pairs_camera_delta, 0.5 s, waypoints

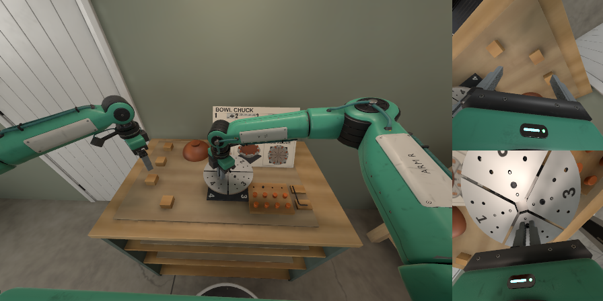R -20 101 625, 0 74 67, 60 54 -59, 8. L -323 34 589, 0 75 66, -69 -48 54, 104. Base. Camera 604, 0 -75 -66

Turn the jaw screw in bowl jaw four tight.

R: position x=-1 y=+0 z=+0 rotation rx=-0.2 ry=+20.7 rz=+19.0 grip=+15 | L: position x=+0 y=+0 z=+0 rotation rx=+0.0 ry=+0.0 rz=+0.0 | base forward=+0 left=+0 turn_left=+0.0
